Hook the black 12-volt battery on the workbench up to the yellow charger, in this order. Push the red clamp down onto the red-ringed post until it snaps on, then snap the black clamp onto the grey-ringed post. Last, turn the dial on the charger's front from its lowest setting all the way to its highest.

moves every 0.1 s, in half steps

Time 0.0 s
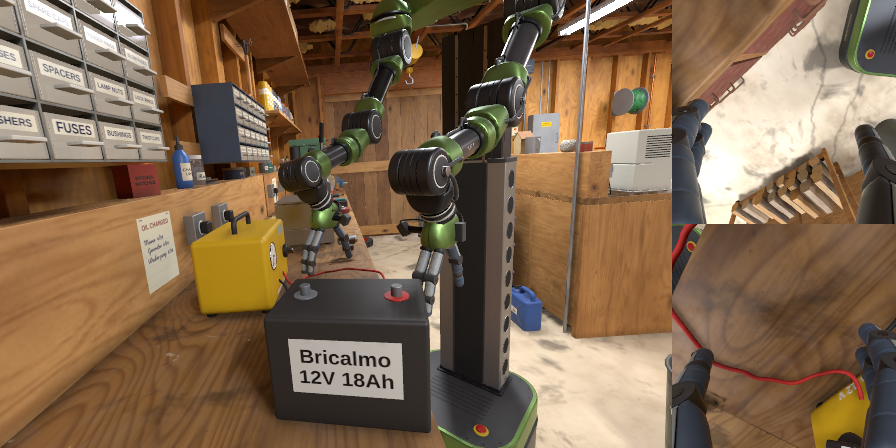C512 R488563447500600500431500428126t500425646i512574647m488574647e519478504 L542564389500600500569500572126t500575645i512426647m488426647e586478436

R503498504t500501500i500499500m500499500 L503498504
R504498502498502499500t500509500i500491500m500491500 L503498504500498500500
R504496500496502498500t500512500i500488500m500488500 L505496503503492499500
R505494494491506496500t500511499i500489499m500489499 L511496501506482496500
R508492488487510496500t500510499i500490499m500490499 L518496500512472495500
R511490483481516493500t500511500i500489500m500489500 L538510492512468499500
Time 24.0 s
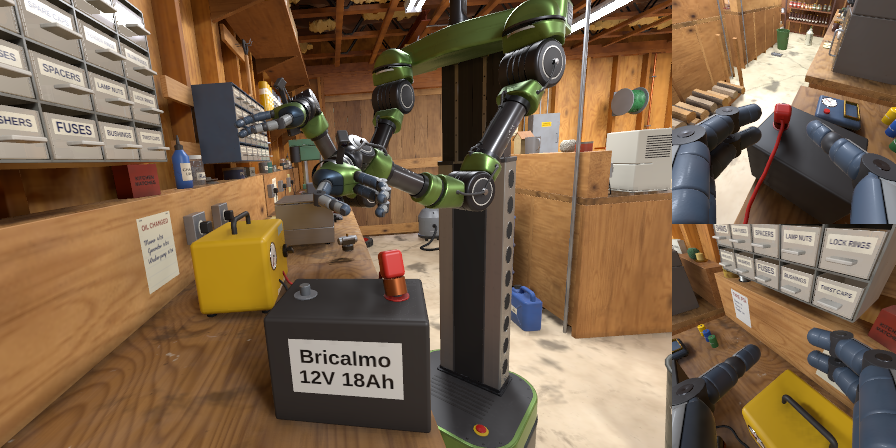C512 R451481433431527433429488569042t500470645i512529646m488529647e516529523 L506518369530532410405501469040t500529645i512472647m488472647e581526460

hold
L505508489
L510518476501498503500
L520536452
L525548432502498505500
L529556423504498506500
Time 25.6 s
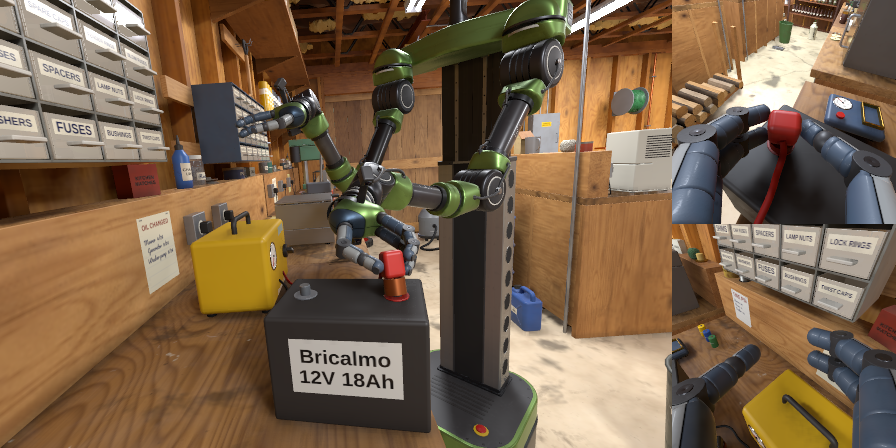C512 R451481433431527433429488569042t500470645i512529646m488529647e517529523 L513534349530535411406498467026t500522646i512480647m488479647e584525452

Lt500481492i500513495m500515495
Lt500470485i500521491m500523491
Lt500469483i500524489m500525489
Lt500470484
Lt500471485i500525489m500526489
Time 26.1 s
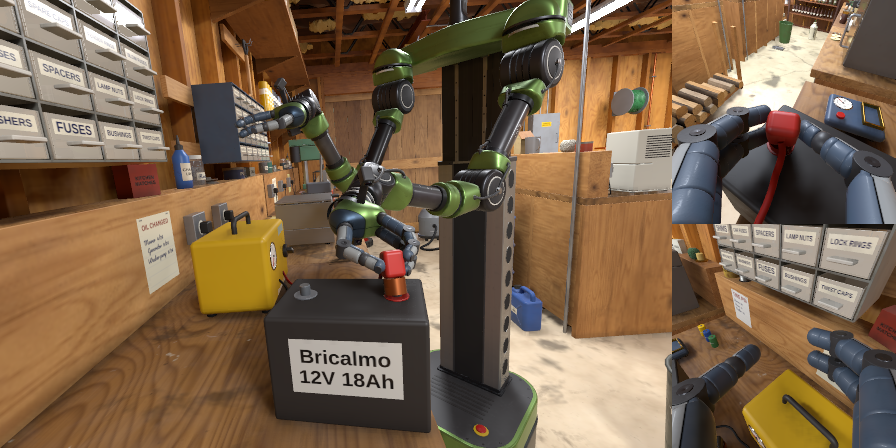C512 R451481433431527433429488569042t500470645i512529646m488529647e517529523 L513534349530535411406498467021t500519644i512481646m488480646e584525452

hold
L500496504
hold
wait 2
L502496501508500502500
L502496496516500504500
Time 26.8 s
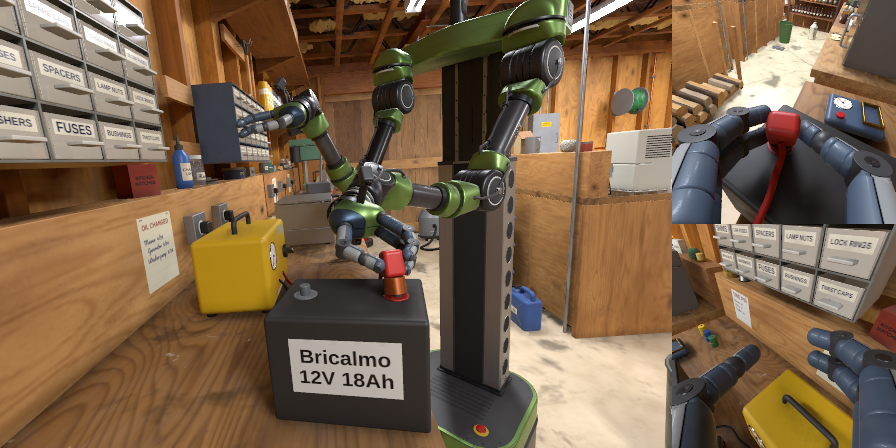C512 R451481432431527433429488569042t500470645i512529646m488529647e517529523 L513534349530535411406498467021t500519644i512481646m488480646e584525452

L504496491529500505500
L505496489538500505500
L506496487538500505500
L505498489534500503500
L504506493
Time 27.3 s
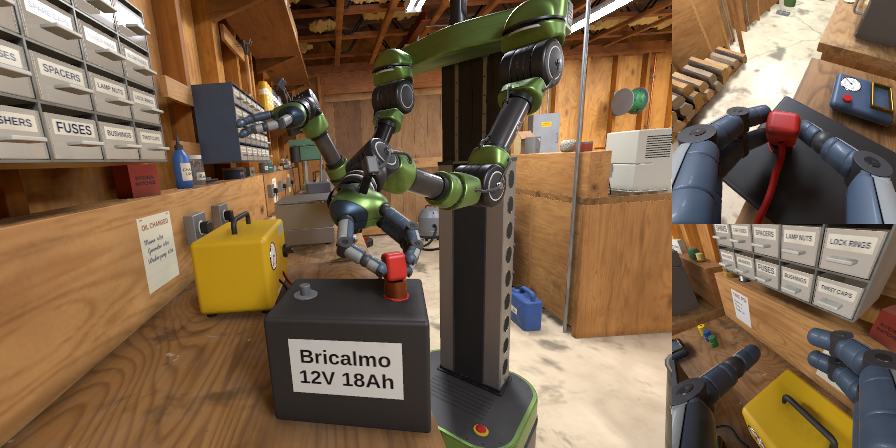C512 R451481433431527433429488569042t500470645i512529646m488529647e517529523 L513534347529554421406502467021t500519644i512481646m488480646e582521447

L504514497
L504514500
L504514502
hold
hold
L501508503t500485494i500513495m500514495
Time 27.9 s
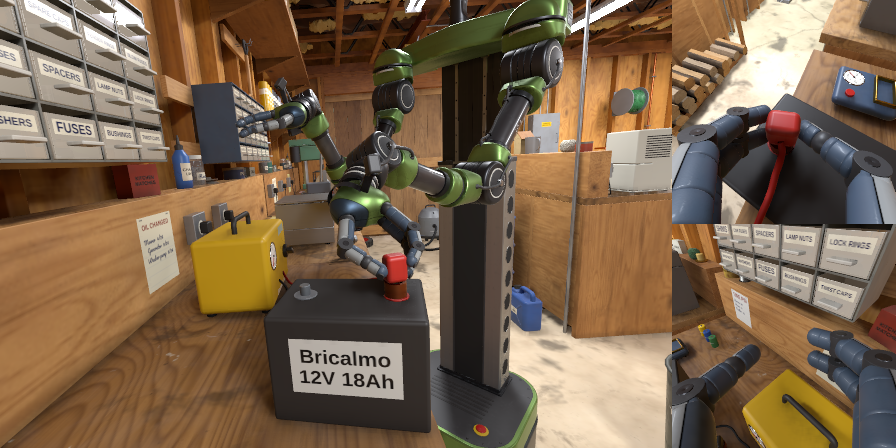C512 R451481433431527433429488569042t500470645i512529646m488529647e517529523 L513535346529557423406503467022t500519644i512481646m488480646e582520446

L501502503t500501500i500501500m500501500
L501500503t500501500i500499500m500499500
L501500503502500501500t500502500i500498500m500498500
Lt500503500i500497500m500497500
Lt500507501i500493500m500494500
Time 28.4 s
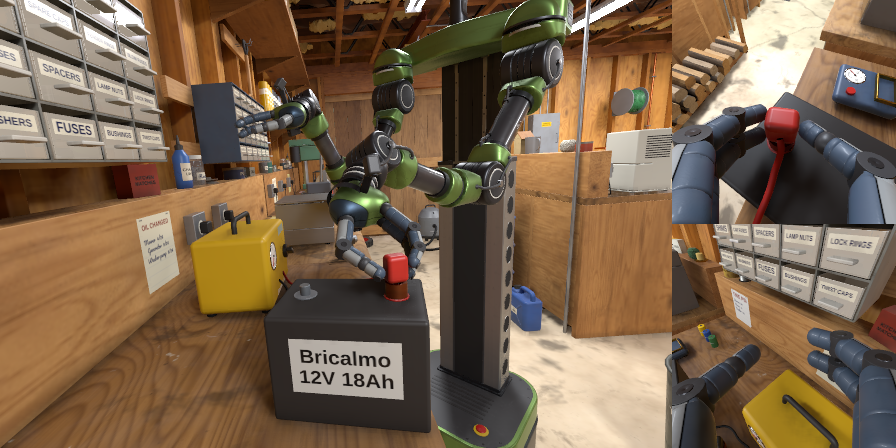C512 R451481432431527433429488569042t500470645i512529646m488529647e517529523 L513535346529558424406504467030t500523644i512476647m488476646e581520446

Lt500507501i500493500m500493500
L503496504i500495500m500496500
L502488505498500499500t500503501i500498500
L500478509
L495456520497500501500
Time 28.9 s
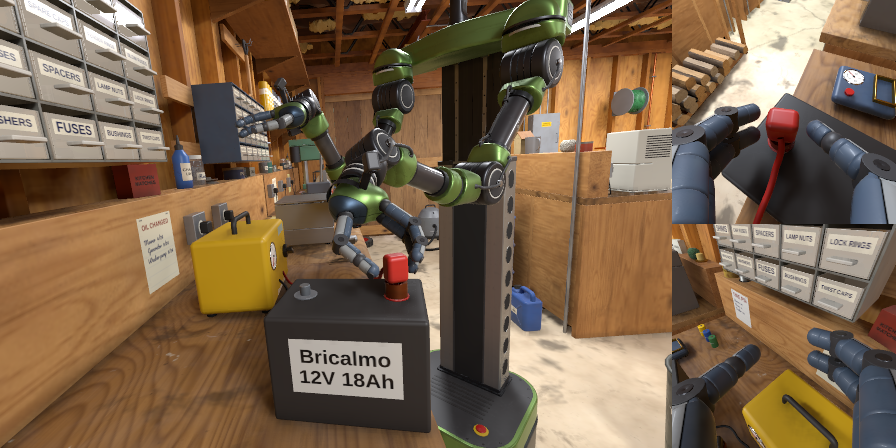C512 R451481433431527433429488569042t500470645i512529646m488529647e517529523 L513533347529558424406504467042t500530645i512471647m488471647e581520446

L490434533497502501500t500499500i500501500
L487420545500518500500t500499500m500501500
L485424553503538499500
L481452560506560496500i500501500
L478482567507576495500
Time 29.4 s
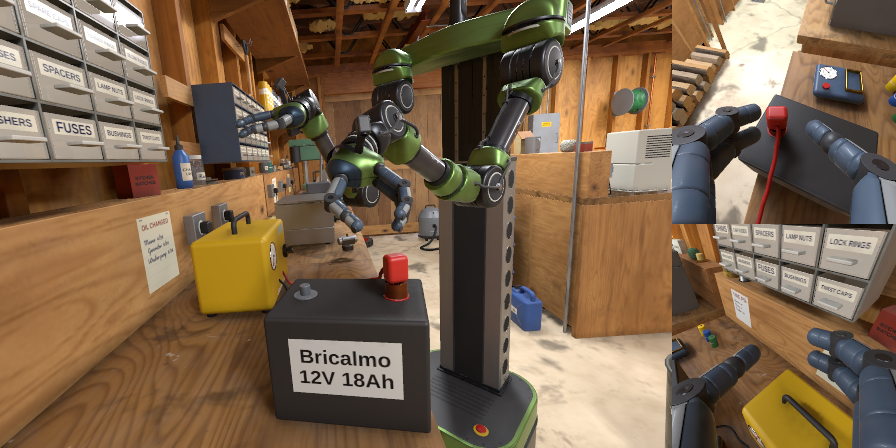C512 R451481433431527433429488569042t500470645i512529646m488529647e517529523 L509521356513559420401505487040t500529646i512472647m488472647e583523448

L472508580506586492500
L466526590504592491500
L464538600503594490500
L463546607503594490500
L463552611504594491500
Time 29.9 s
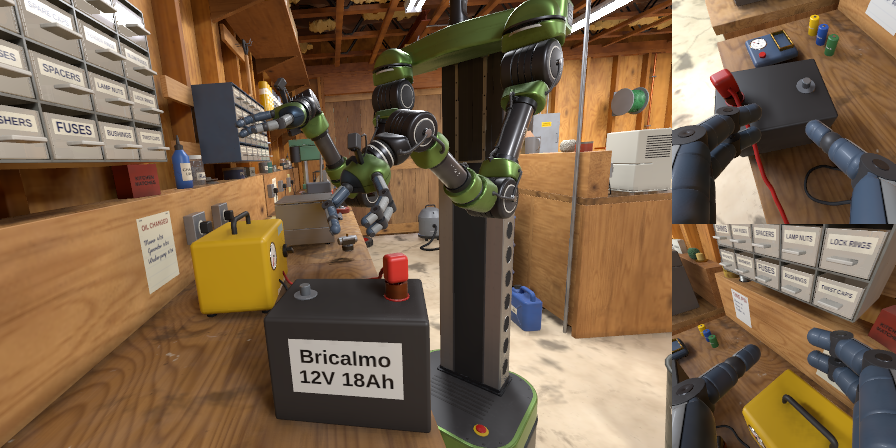C512 R451481433431527433429488569042t500470645i512529646m488529647e517529523 L501527375469562428412511547040t500529646i512472647m488472647e593531453

L467558611505596494500
L472566607507596495500
L476570598509596496500
L478574585512594499500
L481576571514592503500
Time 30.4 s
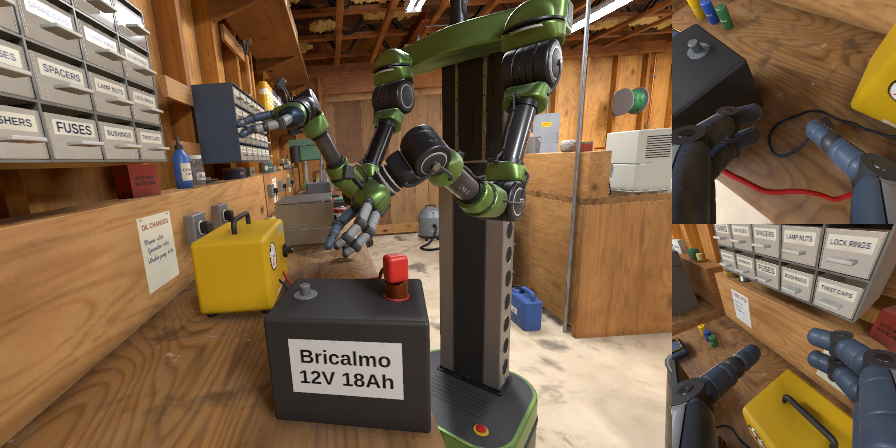C512 R451481433431527433429488569042t500470645i512529646m488529647e517529523 L495540395435566463459511590040t500529646i512472647m488472647e599533454

L482570549516586508500
L483558530516576512500
L488540516513558513500
L492524507510540512500
L496512504
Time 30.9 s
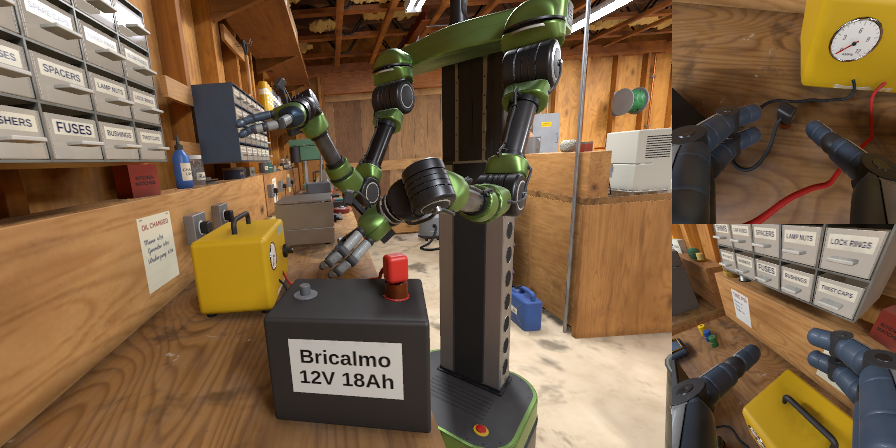C512 R451481432431527433429488569042t500470645i512529646m488529647e517529523 L491550401422562500501501600040t500529646i512472647m488472647e595528445

L499504502503510504500
hold
hold
hold
L495508502
L486520502
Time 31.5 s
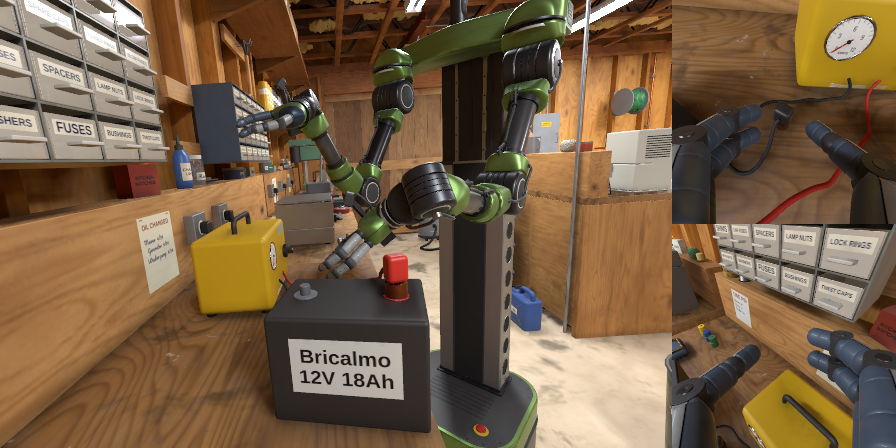C512 R451481433431527433429488569042t500470645i512529646m488529647e517529523 L491551401421562502503500600040t500529646i512472647m488472647e594527444

L470542503
L458560504500502500500
L453568506
L454566506
L462556505
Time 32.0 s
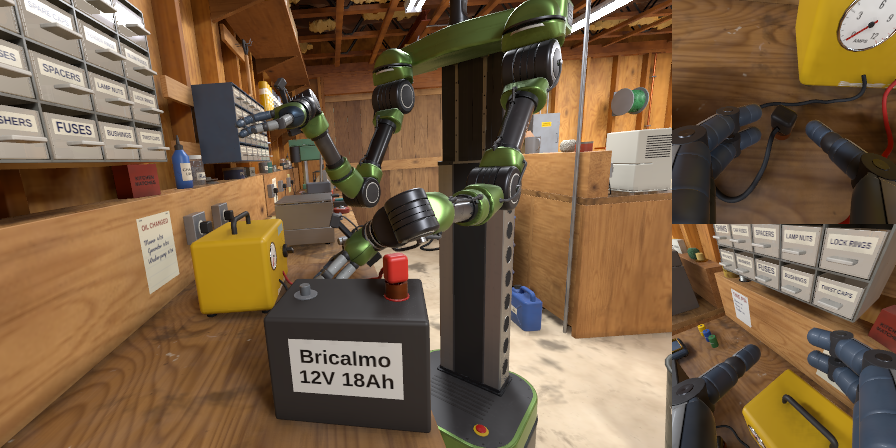C512 R451481432431527433429488569042t500470645i512529646m488529647e517529523 L483562401421562504504500600040t500529646i512472647m488472647e589523442

L470544503t500496500i500504500m500504500
L479532503t500495500i500505500m500505500
L486520502t500495500i500505500m500505500
Lt500495500i500505500m500505500
Lt500495500i500505500m500505500
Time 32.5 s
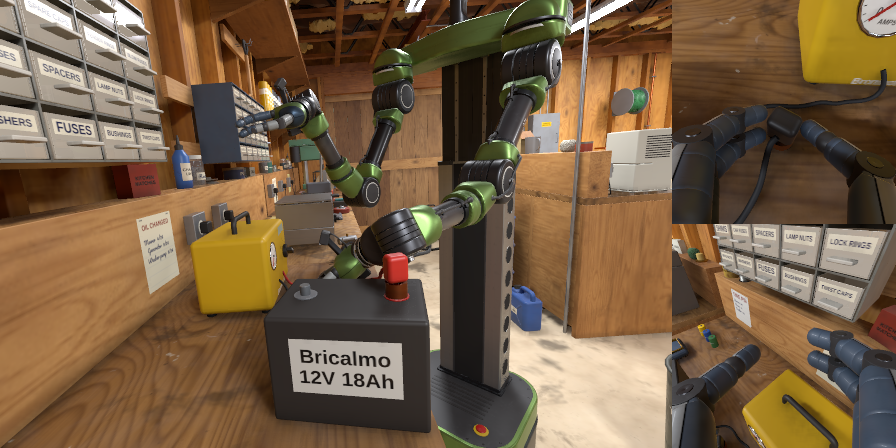C512 R451481433431527433429488569042t500470645i512529646m488529647e517529523 L478569402421562503504500600029t500523646i512478647m488477647e585519440

Lt500501500i500505500m500499500
Lt500501500i500505500m500499500
Lt500487495i500508497m500510497
Lt500474489i500516493m500520493
Lt500474489i500517493
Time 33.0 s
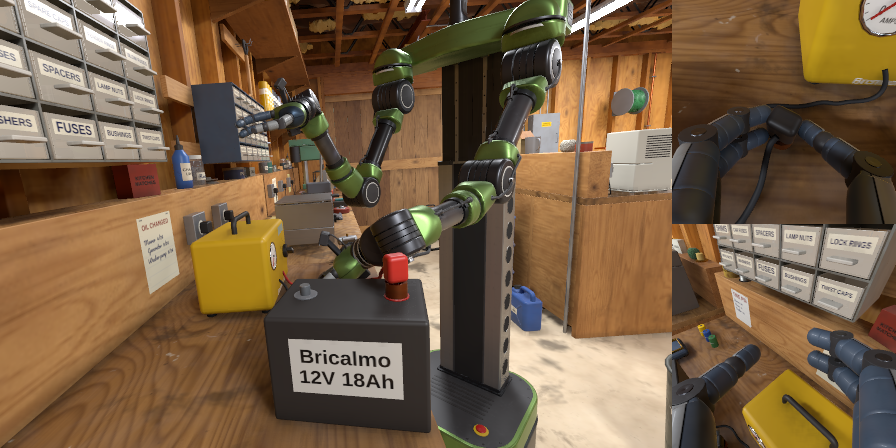C512 R451481433431527433429488569042t500470645i512529646m488529647e517529523 L478569402421562503504500600023t500520644i512480646m488480646e584519440

Lt500477490
Li500519493
L501496503
L502490501
L503480499
L505460494500498500500
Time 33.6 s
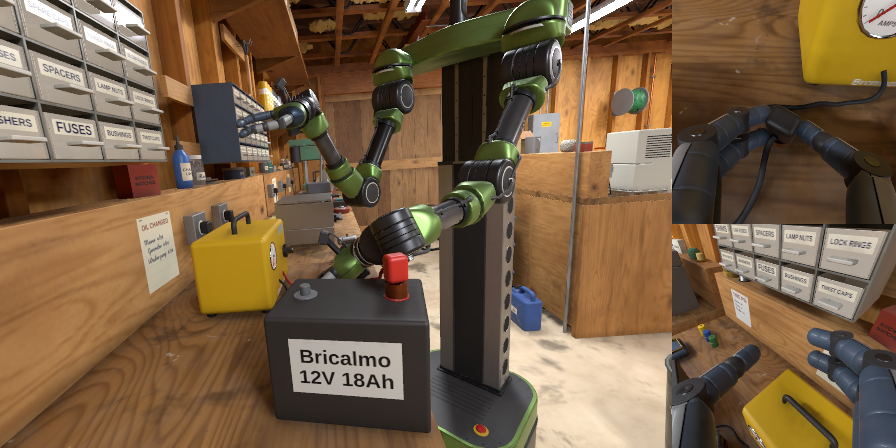C512 R451481433431527433429488569042t500470645i512529646m488529647e517529523 L478568402421562503504500600022t500519644i512480646m488480646e585519440

L510440485500490500500
L517416475500476500500
L520406468501460498500
L524406465501448498500t500475489i500520492m500519493
L524412465501442498500t500472486i500523490m500522491
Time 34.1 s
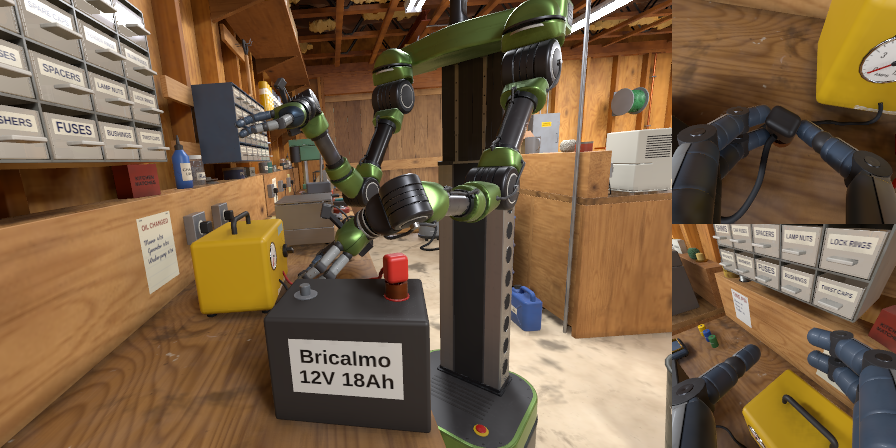C512 R451481433431527433429488569042t500470645i512529646m488529647e517529523 L481553396423563489487500599022t500519644i512480646m488480646e589524444

L522422464501440498500t500470484i500525489m500524490
L521428461501440498500
L520432459501440498500
L521436457501440498500
L520438454501440498500
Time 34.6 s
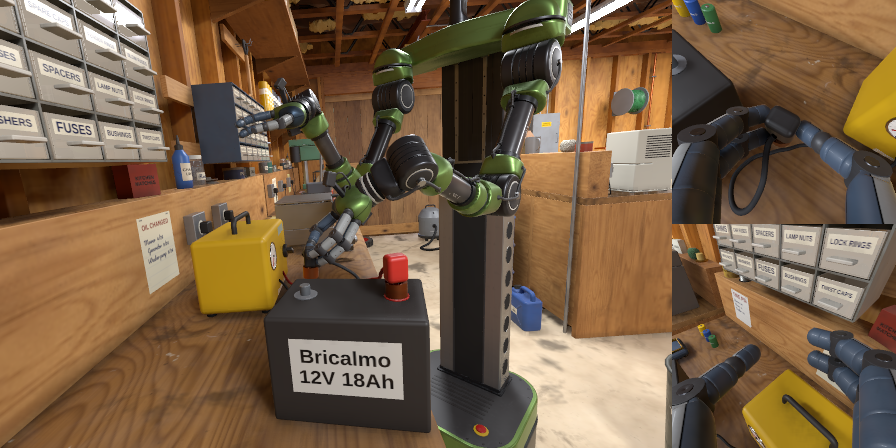C512 R451481433431527433429488569042t500470645i512529646m488529647e517529523 L485540387435565461448500586021t500519644i512480646m488480646e593529449

L520438452499440497500
L520440445499440497500
L521440439499440497500
L521444435499446497500
L520452438499456497500
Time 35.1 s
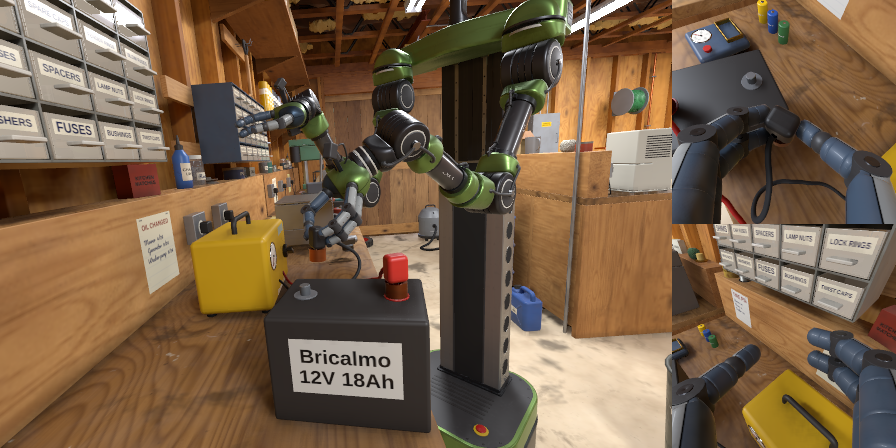C512 R451481433431527433429488569042t500470645i512529646m488529647e517529523 L489528375457566439419501558021t500519644i512480646m488480646e589527449

L516464450499468497500
L513474464498480499500
hold
hold
hold
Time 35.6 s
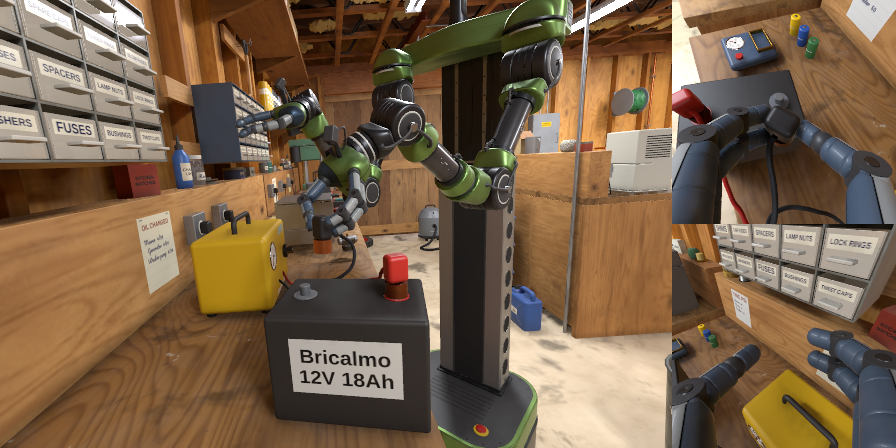C512 R451481433431527433429488569042t500470645i512529646m488529647e517529523 L491524368467566433411502546021t500519644i512480646m488480646e586524447

hold
L502498501
L502498501501500498500
L501498498
L497498487
L493500474501500498500
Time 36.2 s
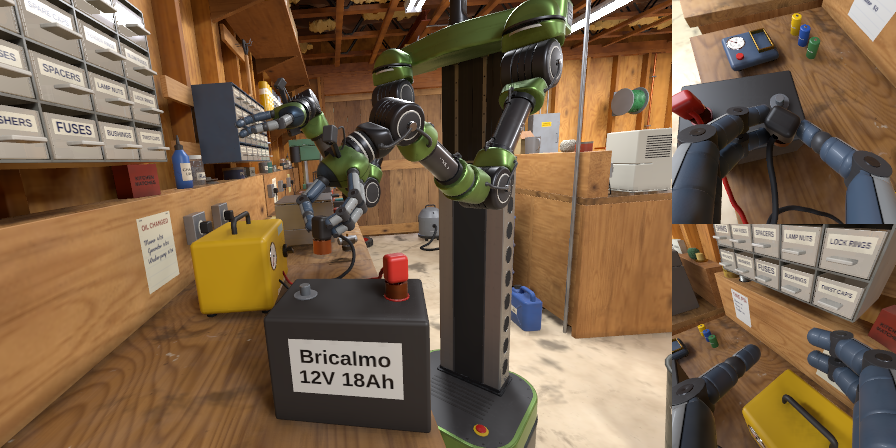C512 R451481433431527433429488569042t500470645i512529646m488529647e517529523 L491524367467567433411502545021t500519644i512480646m488480646e586524446

L486502457502500496500
L478504445
L476508437502500496500
L477512437502500496500
L482514446504500497500
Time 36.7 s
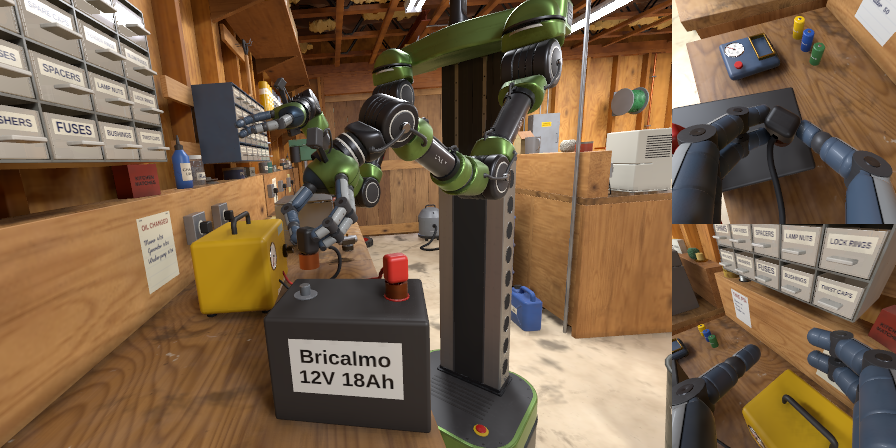C512 R451481432431527433429488569042t500470645i512529646m488529647e517529523 L486526356469568434411504545021t500519644i512480646m488480646e581516439

L488516461
L495518478
L500522491
L501522498
L502524501
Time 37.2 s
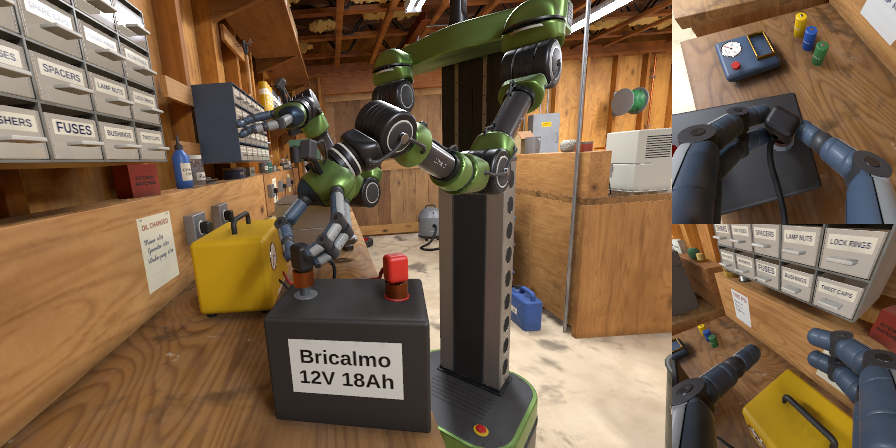C512 R451481433431527433429488569042t500470645i512529646m488529647e517529523 L485530352469569435411503545021t500519644i512480646m488480646e580513436

L502524501
L504526502
L504526502
L504522502
hold
